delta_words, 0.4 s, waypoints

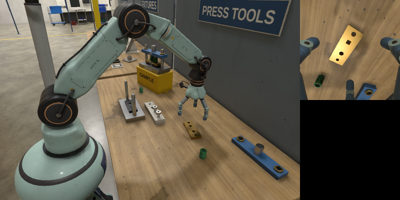R 203 505 760, -2 100 0, 98 2 17, 119, tips 0 -68 147, 59 34 147, -58 34 147. Base. Camera 608, -1 50 87, 100 2 0

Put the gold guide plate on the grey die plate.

R right 27 down 46 near 16 cw 1 tipright 1 open 1t500500500i500500500m500500500 B500500500
